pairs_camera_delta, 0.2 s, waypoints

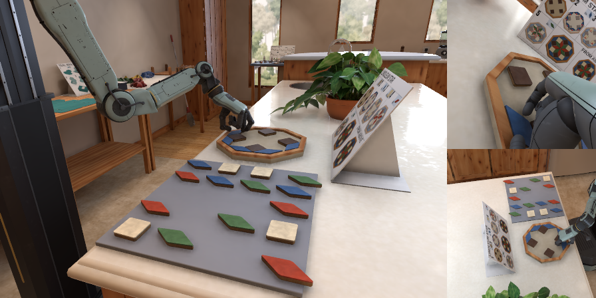R 49 -65 1159, 3 93 36, 94 10 -32, 22, tips 22 27 129, 23 85 131, 8 52 81, -13 49 72. Base. Camera 1297, -3 -93 -36

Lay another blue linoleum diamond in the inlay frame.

position x=+0 y=-2 z=-1 rotation rx=-0.3 ry=+0.1 rz=+0.4 grip=-1 thumb thumb_x=+0 thumb_y=+0 thumb_z=+0 index index_x=+0 index_y=+0 index_z=+0 middle middle_x=+0 middle_y=+0 middle_z=+7 ring ring_x=+0 ring_y=+0 ring_z=+6 | base forward=+0 left=+0 turn_left=+0.0
